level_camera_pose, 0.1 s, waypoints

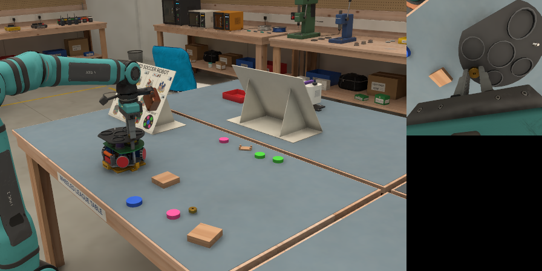R -277 531 1502, 0 100 0, -42 0 91, 21. Base. Camera 670, -1 34 94, 100 4 0
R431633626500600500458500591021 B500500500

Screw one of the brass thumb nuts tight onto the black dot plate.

R431633626500600500458500591038 B500501500
